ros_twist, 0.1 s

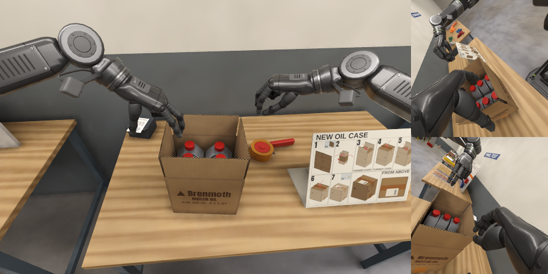R 526 -168 1162, 14 39 -91, 31 86 41, 4, tips 15 38 125, 24 56 126, 6 56 125, -10 40 66, -22 39 60. L 430 123 1164, 0 0 -100, 0 100 0, 96, tips 15 12 123, 24 -106 124, 6 -107 126, -10 -40 66, -21 -39 59. Base. Head 0 43. Camera 76 0 1483, 72 0 -69, 0 -100 0

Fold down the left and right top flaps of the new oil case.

right_twist: {linear: {x: 0.005, y: -0.031, z: -0.082}, angular: {x: 0.00, y: 0.01, z: -0.08}}
right_gripper: {position: 0.004}
right_thumb: {thumb_x: 0.000, thumb_y: 0.000, thumb_z: 0.000}
right_index: {index_x: 0.000, index_y: 0.000, index_z: 0.000}
right_middle: {middle_x: 0.000, middle_y: 0.000, middle_z: 0.000}
right_ring: {ring_x: 0.000, ring_y: 0.000, ring_z: 0.000}
right_little: {little_x: 0.000, little_y: 0.000, little_z: 0.000}
left_twist: {linear: {x: 0.024, y: -0.022, z: -0.071}, angular: {x: 0.00, y: 0.00, z: 0.00}}
left_gripper: {position: 0.096}
left_thumb: {thumb_x: 0.000, thumb_y: 0.000, thumb_z: 0.000}
left_index: {index_x: 0.000, index_y: 0.000, index_z: 0.000}
left_middle: {middle_x: 0.000, middle_y: 0.000, middle_z: 0.000}
left_ring: {ring_x: 0.000, ring_y: 0.000, ring_z: 0.000}
left_little: {little_x: 0.000, little_y: 0.000, little_z: 0.000}
cmd_vel: {linear: {x: 0.000, y: 0.000}, angular: {z: 0.00}}
head: {pan: 0.00, tilt: 0.00}
